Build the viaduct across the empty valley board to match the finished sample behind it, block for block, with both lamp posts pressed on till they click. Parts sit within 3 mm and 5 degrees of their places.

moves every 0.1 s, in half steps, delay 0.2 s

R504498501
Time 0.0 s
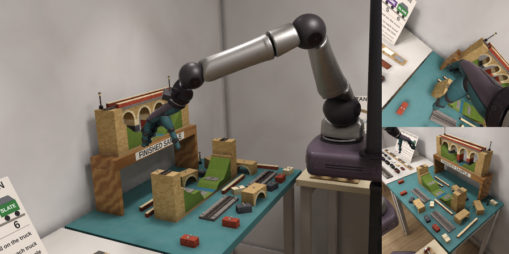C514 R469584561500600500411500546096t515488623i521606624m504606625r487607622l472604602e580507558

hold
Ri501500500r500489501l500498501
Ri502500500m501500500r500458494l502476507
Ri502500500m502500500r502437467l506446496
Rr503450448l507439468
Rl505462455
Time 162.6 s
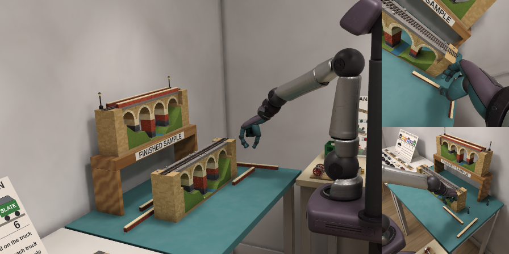C514 R551626680498600500415498553021t516529623i524565625m506565625r490541566l478539559e616536603

R479592525501500496500
R477580511
R482562503
R490546499
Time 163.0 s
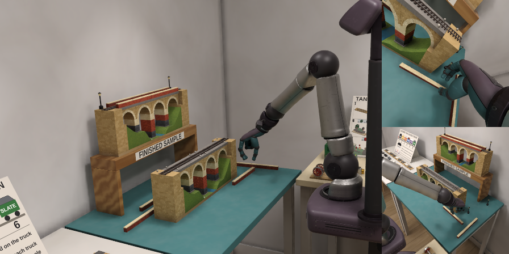C514 R549643689500600499415500553025t515527625i524567625m506567626r490540566l479539560e603538615

R496526499
hold
hold
R503500499500498500500
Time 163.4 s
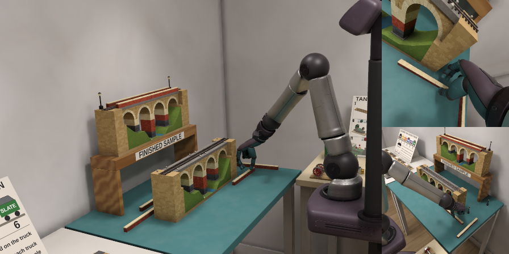C514 R547650689500600500415500553025t515527625i524567625m506567626r490540566l479539560e601540619

hold
hold
R502504501
R503512503
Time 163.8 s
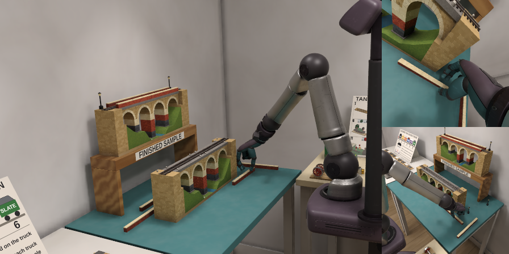C514 R547651689500600500415500553025t515527625i524567625m506567626r490540566l479539560e601540619

R505518504
R505518504t500507500i500495500m500494500
R504516501
R503512499t500507500i500495500m500494500
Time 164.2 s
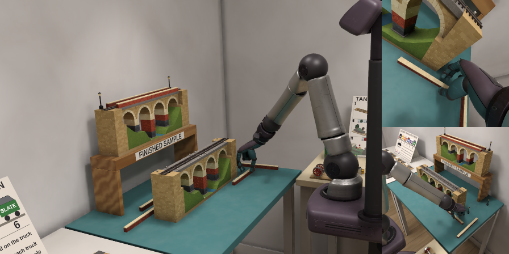C514 R547653690500600500415500553025t515527625i524567625m506567626r490540566l479539560e600540621

R501508498t500506500i500495500m500494500
Rt500506500i500495500m500494500
Rt500501500i500495500m500499500
Rt500504499i500499500m500497499
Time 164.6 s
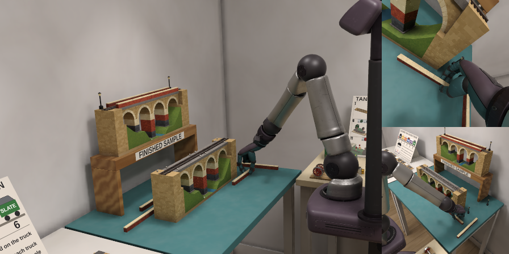C514 R547655690500600500415500553010t515535625i524560626m506559626r490540566l479539560e599541622

Rt501512496i499496498m500494497r500500499l500500499
Rt502519493i498493497m499491496r500500497l500500497
Rt502523491i498490496m499489495l501500497
Rr500500497
Rt502521492r500500497l501501498
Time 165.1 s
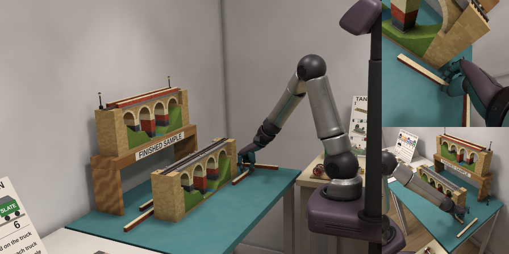C514 R547655690500600500415500553007t515537625i523559625m506558626r490540564l479539558e599541622

R502490501l501500498
R502476501r500500497l500500498
R504454501r500500497l500500498
R504434501
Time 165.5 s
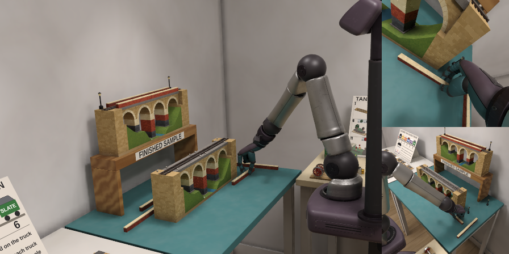C514 R547655690500600500415500553007t515537625i523559625m506558626r490540561l479540555e600541621

R504412501r500501498l500501498
R504394501499498502500
R505380504
R510374509497498501500r499501498l500501499
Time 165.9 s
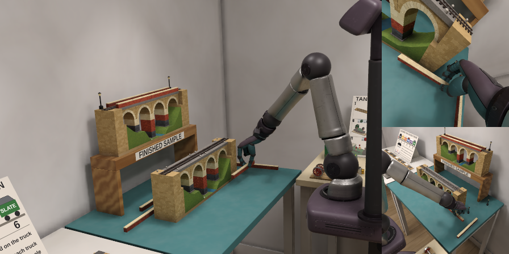C514 R548643690500600500415500552007t515537625i523559625m506558626r491541558l479540553e604538614

R499374510498498499500
R480380504498498499500
R453400482r500502499l500501499
R430428452497498501500
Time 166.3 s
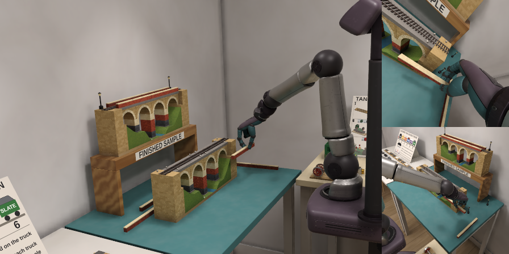C514 R548622691499600499414500551007t515537625i523559625m506558626r490542556l478541551e610536607

R414454428
R410468416
R413472419
R421476426
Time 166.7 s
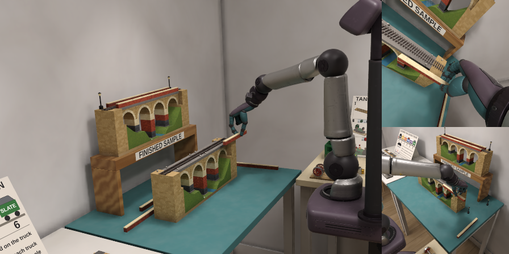C514 R536610683499600498414500551007t515537625i523559625m506558626r490543556l478542551e613536604

R429484434
R440496445
R455510458
R477524475
